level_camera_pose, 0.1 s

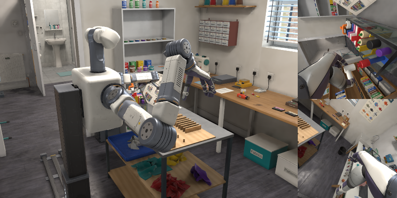R 189 344 1037, 0 100 0, 88 0 48, 96, tips 15 -12 123, 21 106 124, 4 106 125, -13 107 122, -28 104 102. L -128 632 2059, -80 59 -13, 15 -1 -99, 30, tips 16 -15 124, 14 -77 125, 7 -45 62, -10 -43 56, -22 -42 51. Base. Camera 869, 0 33 95, 100 1 0
R547586509500600500588500548096t500500500i500500500m500500500r500500500l500500500 L468658765420559487515499401030t500500500i500500500m500500500r500500500l500500500 B500500500

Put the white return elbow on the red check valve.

L468659765420559487515499401015t501477495i503522495m500501501r500501500l501501501
